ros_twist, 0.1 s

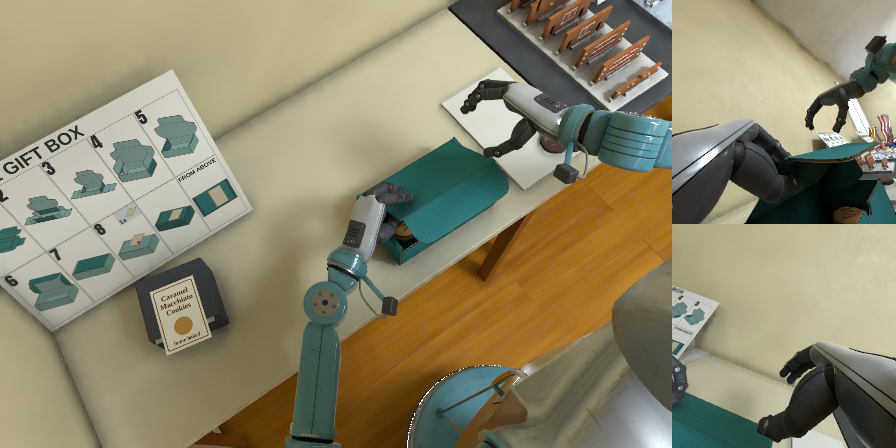R 481 -118 193, 40 42 -82, 91 -6 41, 62, tips 15 8 124, 21 85 125, 4 85 125. L 469 31 123, 21 -86 -46, -59 26 -76, 3, tips 15 -30 125, 22 -48 125, 5 -48 125. Base. Camera 162 284 900, 38 -16 -91, -50 -86 -6

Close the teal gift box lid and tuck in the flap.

right_twist: {linear: {x: -0.035, y: 0.118, z: -0.005}, angular: {x: -0.24, y: 0.29, z: -0.61}}
right_gripper: {position: 0.062}
right_thumb: {thumb_x: 0.000, thumb_y: 0.000, thumb_z: 0.000}
right_index: {index_x: 0.000, index_y: 0.000, index_z: 0.000}
right_middle: {middle_x: 0.000, middle_y: 0.000, middle_z: 0.000}
left_twist: {linear: {x: 0.000, y: 0.000, z: 0.000}, angular: {x: 0.00, y: 0.00, z: 0.00}}
left_gripper: {position: 0.000}
left_thumb: {thumb_x: 0.000, thumb_y: 0.000, thumb_z: 0.000}
left_index: {index_x: 0.000, index_y: 0.000, index_z: 0.000}
left_middle: {middle_x: 0.000, middle_y: 0.000, middle_z: 0.000}
cmd_vel: {linear: {x: 0.000, y: 0.000}, angular: {z: 0.00}}
